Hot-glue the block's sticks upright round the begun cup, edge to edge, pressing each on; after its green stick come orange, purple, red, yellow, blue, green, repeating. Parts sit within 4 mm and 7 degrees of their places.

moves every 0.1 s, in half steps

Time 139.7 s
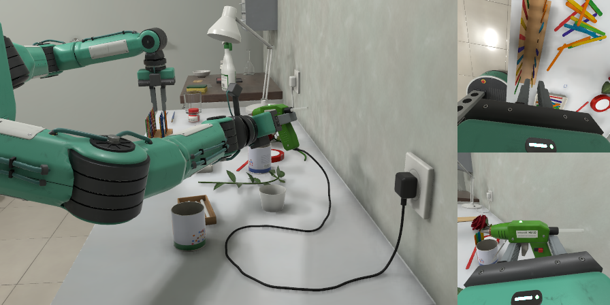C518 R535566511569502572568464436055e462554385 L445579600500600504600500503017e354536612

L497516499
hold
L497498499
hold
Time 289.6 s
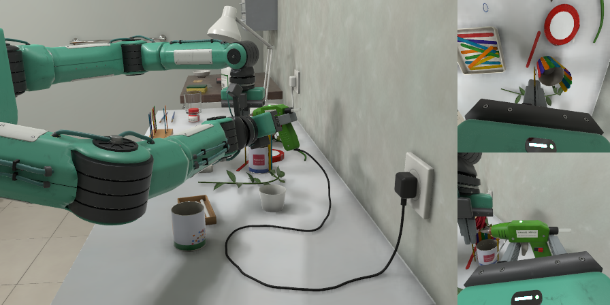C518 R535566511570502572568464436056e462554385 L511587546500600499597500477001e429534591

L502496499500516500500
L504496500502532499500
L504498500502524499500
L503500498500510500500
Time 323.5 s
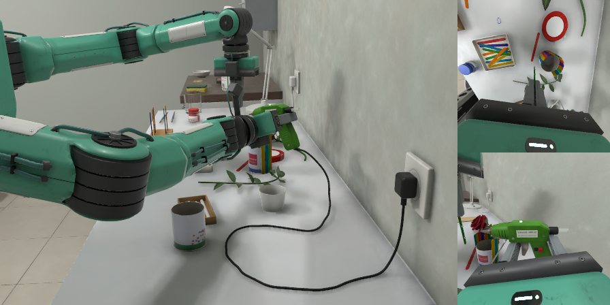C518 R535566511570503572568464436056e462553385 L507566545500600499594500467001e427525592

L504588502500478500500e502528499
L511574496500490500500e511526491
L516552495500496500500
L513538495
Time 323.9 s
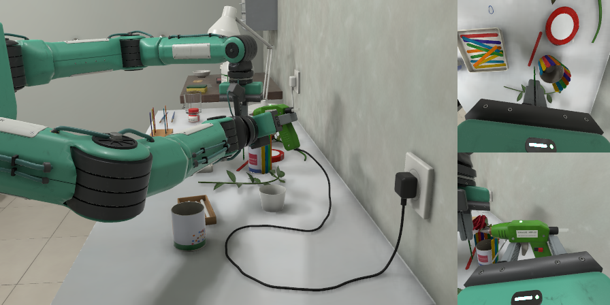C518 R535566510570503572568464436056e462553385 L510584546499600498597500478001e428530592

L510522497
L502508499
hold
hold
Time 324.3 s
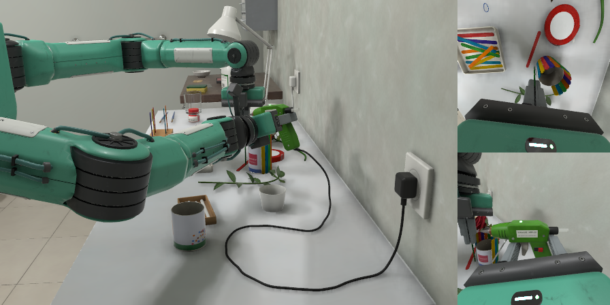C518 R535566511570503572568464436056e462553385 L511586546499600499597500478001e429531591

hold
hold
L499496498500508500500
L502496499500518500500
L502498499502520499500
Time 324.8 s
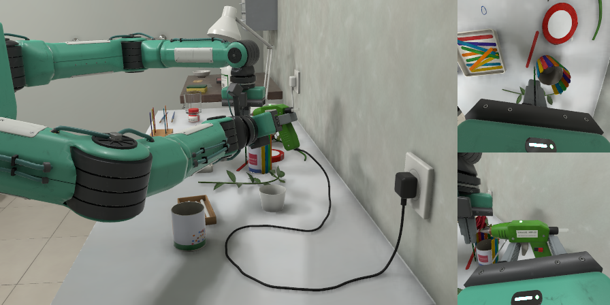C518 R535566511570503572568464436056e462553385 L511586546499600498596500471001e429531591

L503498501502518499500
L502498499500512500500
L502500499500508500500
L500504500500508500500
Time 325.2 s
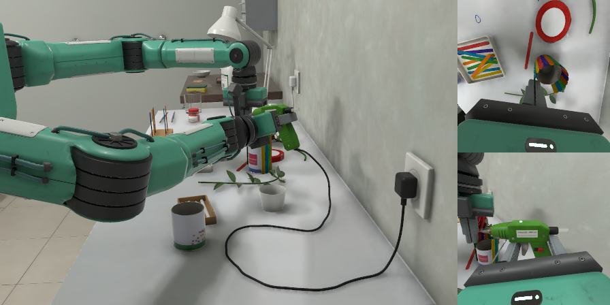C518 R535566511570503572568464436056e462553385 L512587546499600499592500462001e430532590

L498506501500510500500
L499506503500508500500
L499506503
L500506500500496500500
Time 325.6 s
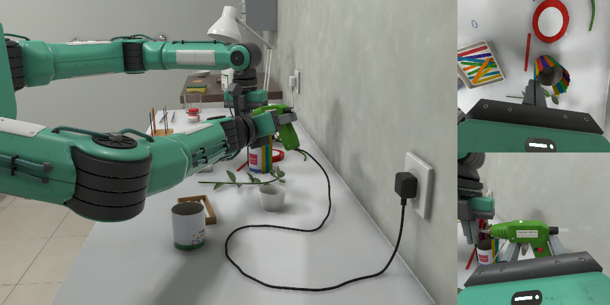C518 R535566511570503572568464436056e462553385 L512588547499600499590500457001e430532590

L500506500500488500500
L502504499500484500500
L502504499502482499500
L502502499502482499500
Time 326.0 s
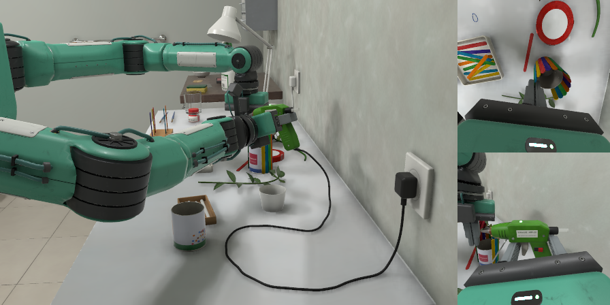C518 R535566511570503572568464436056e462553385 L513590547499600499594500467001e430533590

L501500497500484500500
hold
L499498498500498500529
hold
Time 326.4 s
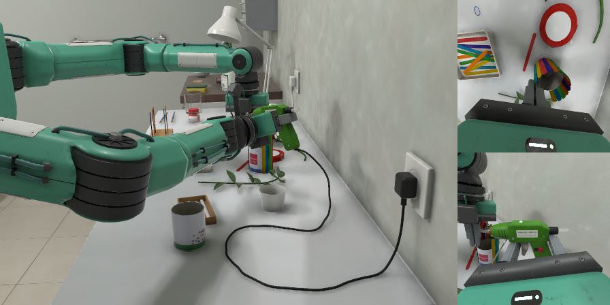C518 R535566511570503572568464436056e462553385 L514590547499600499597501474011e430534590

hold
hold
L497498499
L499504503501498497500
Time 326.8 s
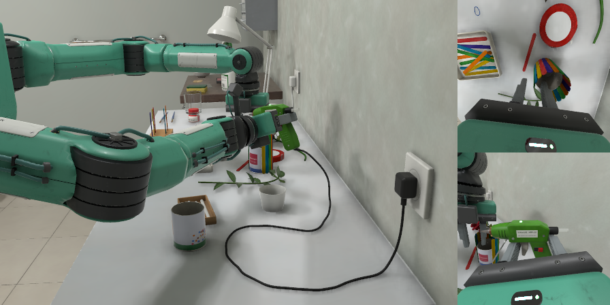C518 R535566511570503572568464436056e462553385 L514591547499600499597500474030e430534590

L502514508502496496500
L502532508502496499500
L502544503
L500538500e508510493
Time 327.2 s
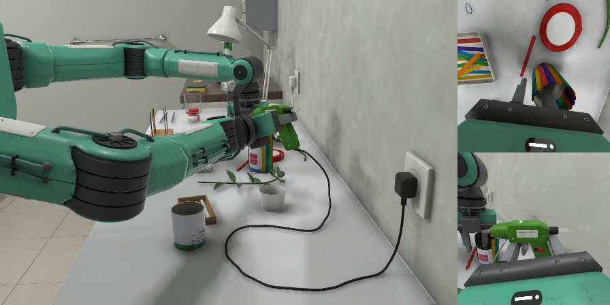C518 R535566511570503572568464436056e462553385 L514599549500600500597500476030e430536590

L498524501
L497508499
hold
L499498498
